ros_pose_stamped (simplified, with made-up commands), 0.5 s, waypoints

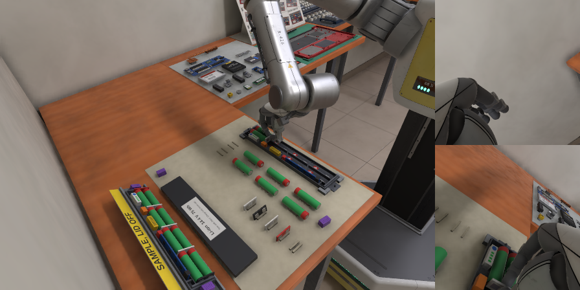R 475 -276 21, -1 -6 -100, -9 -99 6, 0, tips 18 41 122, 20 58 123, 7 48 68, -11 47 60. L 624 299 306, 0 0 -100, -100 0 0, 104, tips 9 10 133, 25 -112 135, 6 -113 135, -11 -113 131. Base. Camera 930 140 530, -41 -64 -65, -79 61 -10
right_pose: {position: {x: 0.4749, y: -0.2760, z: 0.0206}, orientation: {x: 0.998, y: -0.047, z: -0.006, w: 0.030}}
right_gripper: {position: 0.0000}
right_thumb: {thumb_x: 0.0182, thumb_y: 0.0414, thumb_z: 0.1221}
right_index: {index_x: 0.0196, index_y: 0.0584, index_z: 0.1231}
right_middle: {middle_x: 0.0075, middle_y: 0.0484, middle_z: 0.0676}
right_ring: {ring_x: -0.0107, ring_y: 0.0467, ring_z: 0.0602}
left_pose: {position: {x: 0.6244, y: 0.2993, z: 0.3062}, orientation: {x: 0.707, y: -0.707, z: -0.001, w: 0.001}}
left_gripper: {position: 0.1037}
left_thumb: {thumb_x: 0.0088, thumb_y: 0.0100, thumb_z: 0.1331}
left_index: {index_x: 0.0249, index_y: -0.1124, index_z: 0.1349}
left_middle: {middle_x: 0.0065, middle_y: -0.1126, middle_z: 0.1353}
left_ring: {ring_x: -0.0113, ring_y: -0.1133, ring_z: 0.1313}
base: {forward: 0.0000, left: 0.0000, turn_left: 0.000}

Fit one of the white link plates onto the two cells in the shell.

right_pose: {position: {x: 0.4746, y: -0.2763, z: 0.0202}, orientation: {x: 0.998, y: -0.047, z: -0.006, w: 0.030}}
right_gripper: {position: 0.0041}
right_thumb: {thumb_x: 0.0171, thumb_y: 0.0362, thumb_z: 0.1219}
right_index: {index_x: 0.0176, index_y: 0.0681, index_z: 0.1235}
right_middle: {middle_x: 0.0075, middle_y: 0.0464, middle_z: 0.0757}
right_ring: {ring_x: -0.0107, ring_y: 0.0437, ring_z: 0.0671}
left_pose: {position: {x: 0.6246, y: 0.2990, z: 0.3063}, orientation: {x: 0.707, y: -0.707, z: -0.001, w: 0.001}}
